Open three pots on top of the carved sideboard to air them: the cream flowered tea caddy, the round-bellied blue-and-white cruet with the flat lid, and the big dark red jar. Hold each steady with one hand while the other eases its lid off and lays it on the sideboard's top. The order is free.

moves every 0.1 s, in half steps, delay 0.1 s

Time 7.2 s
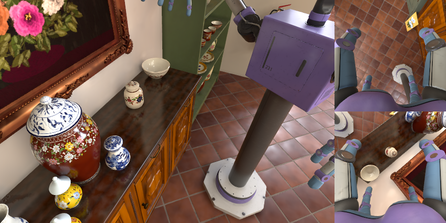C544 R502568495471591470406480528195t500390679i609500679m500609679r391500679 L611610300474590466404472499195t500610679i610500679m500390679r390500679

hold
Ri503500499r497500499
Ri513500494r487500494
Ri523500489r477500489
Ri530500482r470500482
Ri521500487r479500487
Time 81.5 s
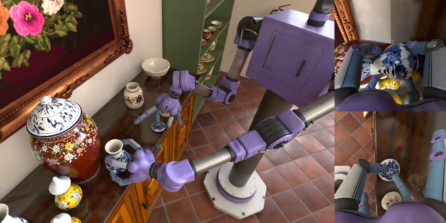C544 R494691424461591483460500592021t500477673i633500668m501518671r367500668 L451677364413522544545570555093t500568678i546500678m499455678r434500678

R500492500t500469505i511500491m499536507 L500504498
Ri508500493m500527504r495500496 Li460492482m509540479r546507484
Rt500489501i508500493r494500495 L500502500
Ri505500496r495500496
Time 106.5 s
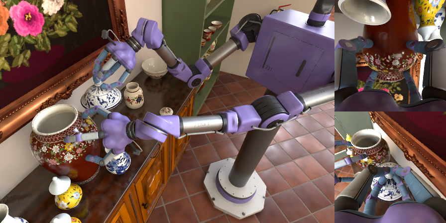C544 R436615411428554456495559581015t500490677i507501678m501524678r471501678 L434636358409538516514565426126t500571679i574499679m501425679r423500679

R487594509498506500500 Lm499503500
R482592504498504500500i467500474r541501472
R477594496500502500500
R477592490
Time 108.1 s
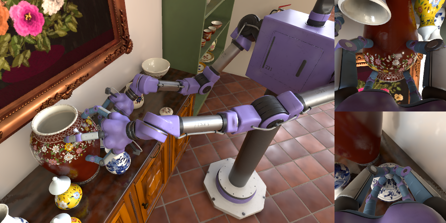C544 R427673409428555458498559581015t500490677i508501678m501524678r471501678 L434636358409538516514565426126t500571679i574500679m500426678r423500679

Rt500501499i498500499m500497499r503500499 Lt500499500i499500500m500501500r501500500
Rt500498500i502500500m500502500r498500500 Lt500502500i502500500m500498500r498500500
Rt500497500i503500500m500504500r496500500 Lt500505500i504500500m500496500r496500500
Rt500486500i514500499m499509500r491500500 Lt500512500i510500500m500490500r490500500
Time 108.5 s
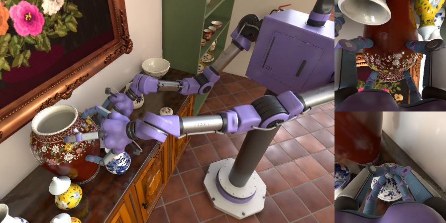C544 R427673409428555458498559581019t500488678i510501679m502526678r469501678 L434636358409538516514565426127t500572679i575499679m500425678r423501679

Rt500469502i532500499m499523500r477500500 Lt500518500i515500500m500485500r483499500
Rt500478499i532500500m499523500r477500500 Lt500513500i511500500m500489500r489499500
Rt500483499i522500501m499513500 Lt500506500r498499500
Rt500493500m499501501r490500501
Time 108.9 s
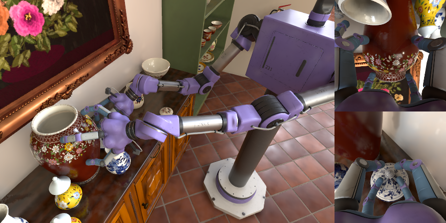C544 R427673409428555458498559580063t500462679i535501677m501545678r451500678 L434636358409538516514565426158t500589679i588499679m500412679r408500679

Rt500496501m500496501r494501501 Lr502500500
Rr495501501
Ri501499501m500498500r496502501
hold
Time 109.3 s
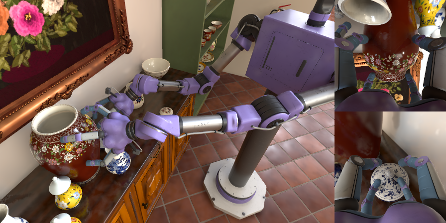C544 R427673409428555458498559580070t500455679i544501678m500545679r444498678 L434636358409538516514565426159t500590679i589499679m500410679r410500679

Rr497503501
L502500496
L508496485
Rr498504502 L513492474
L518488466
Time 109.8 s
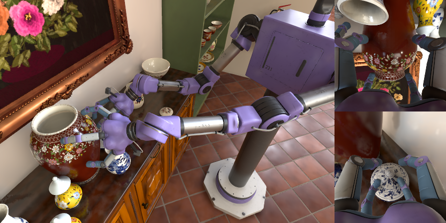C544 R427673409428555458498560580070t500455679i545500679m500545679r444499679 L435636356409538516514565426159t500590679i589499679m500410679r410500679

Rr499504501 L521486457
L527482449
L530476440
L533472436
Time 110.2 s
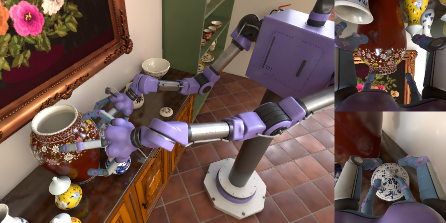C544 R427673409428555458498560580070t500455679i545500679m500545679r445500679 L440632346409538516514565425159t500590679i589499679m500410679r410500679

L537470436
L544462445
L548456461
L548452479
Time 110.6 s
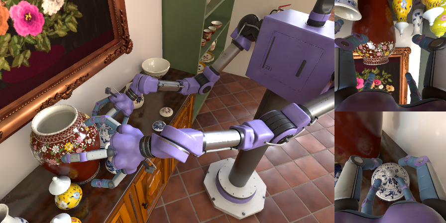C544 R427673409428555458498560580070t500455679i545500679m500545679r445500679 L449625334409538516514565426159t500590679i589499679m500410679r410500679

L546454493
Rr497503500 L542458499
R504496504 L536466502
R517484510 L529470505
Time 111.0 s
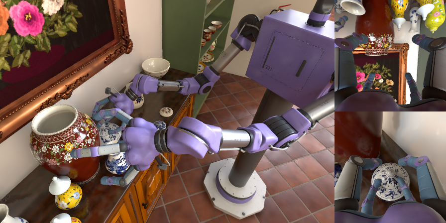C544 R427673409428555458498559580070t500455679i545500679m500545679r445500679 L458615332409538516514565426159t500590679i589499679m500410679r410500679

R532466519 L525474505
R543448525r503498500 L519478504
R543440523508494503500r507497500 L512486501
R536446516527484511500r510498500
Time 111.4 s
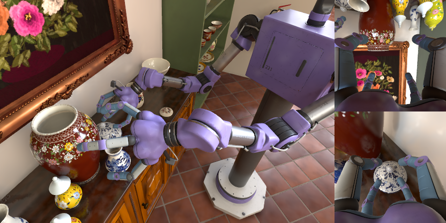C544 R434665414427555458498559581070t500455679i545500679m500545679r444502679 L463610333409538516514565426159t500590679i589499679m500410679r410500679

R527452509542476516500r509499500 L502500500
R521460504546472519500
R514464502546468519500
R510470501546468519500
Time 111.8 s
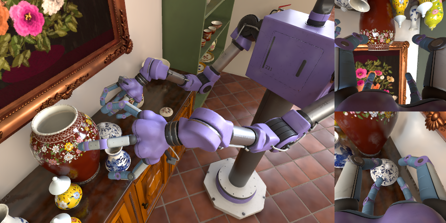C544 R440656416428558462476531592070t500455679i545500679m500545679r454500679 L464610333409538516514565426159t500590679i589499679m500410679r410500679

R508472501546468519500r501500500
R508474503544468519500
R509476505542466520500
R508476503541466522500
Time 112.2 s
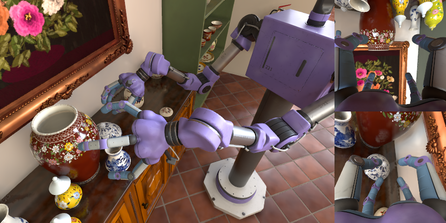C544 R442650416428560464452495588070t500455679i545500679m500545679r455500679 L464610333409538516514565426159t500590679i589499679m500410679r410500679

R508476503541466522500
R506478503540466520500
R504478504540466520500
R506478503541464522500
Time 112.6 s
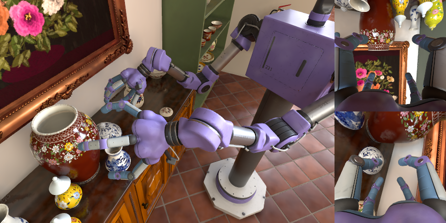C544 R443645417428559464435462566070t500455679i545500679m500545679r455500679 L464610333409538516514565426159t500590679i589499679m500410679r410500679

R506480503541464522500
R507482505539466522500
R507482505539466522500
R507480505539466522500
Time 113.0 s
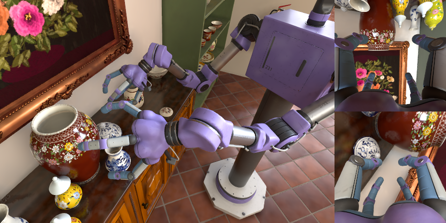C544 R445641418428558462431436533070t500455679i545500679m500545679r455500679 L464610333409538516514565426159t500590679i589499679m500410679r410500679

R507480505539464522500
R507482505539464522500
R507482505539466524500
R507480505539466524500
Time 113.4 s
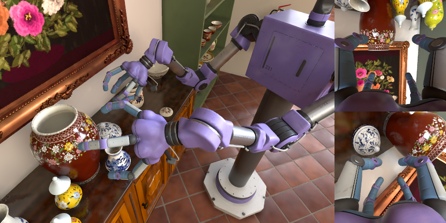C544 R446637419429558460439421494070t500455679i545500679m500545679r455500679 L464610333409538516514565426159t500590679i589499679m500410679r410500679

R507480505539466524500
R507482505539466524500
R507484505539464524500
R509482505539464524500
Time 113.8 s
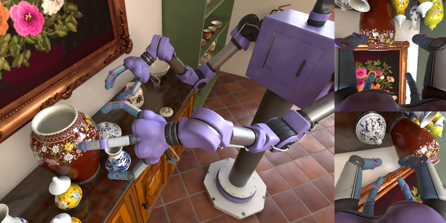C544 R448633420429556459460419458070t500455679i545500679m500545679r455500679 L464610333409538516514565426159t500590679i589499679m500410679r410500679

R509482505539466526500
R508484503537466526500
R507484505539466524500
R507484507539466524500
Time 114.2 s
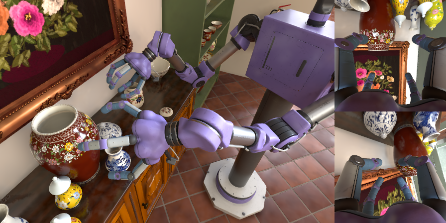C544 R449629421429555456490430429070t500455679i545500679m500545679r455500679 L464610333409538516514565426159t500590679i589499679m500410679r410500679

R509482505539466526500
R509486505539466526500
R509486507539468526500
R509486507539468526500
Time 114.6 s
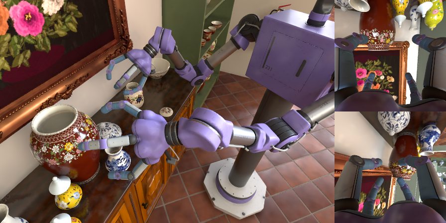C544 R451626422430555455521455413070t500455679i545500679m500545679r455500679 L464610333409538516514565426159t500590679i589499679m500410679r410500679

R509484505541468526500
R509484505541466526500
R511484505541466526500
R511484507541468526500
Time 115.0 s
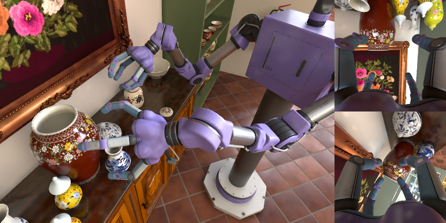C544 R453622424431555454549489413070t500455679i545500679m500545679r455500679 L464610333409538516514565426159t500590679i589499679m500410679r410500679

R511484507541468526500
R511484507541468526500
R509488507532474521500
R504494504517488510500
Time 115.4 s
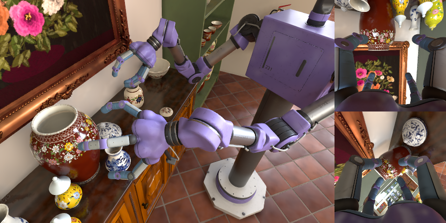C544 R456619425431556454566524429070t500455679i545500679m500545679r455500679 L464610333409538516514565426159t500590679i589499679m500410679r410500679

R502500500
hold
hold
R504494504517486510500
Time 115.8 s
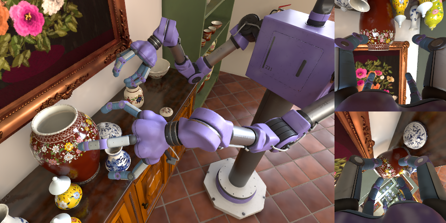C544 R456619425431556455568529432070t500455679i545500679m500545679r455500679 L464610333409538516514565426159t500590679i589499679m500410679r410500679

R509488507535472522500
R511484509541468526500
R513484507541468526500
R513484507541468528500
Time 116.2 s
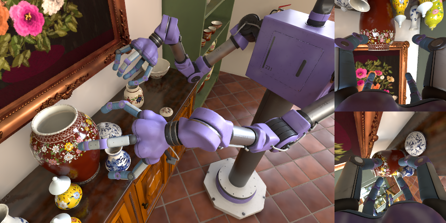C544 R458616427431557455572553456070t500455679i545500679m500545679r455500679 L464610333409538516514565426159t500590679i589499679m500410679r410500679

R513484509541468528500
R511484509541468526500
R513482507541468526500
R513484509541468528500
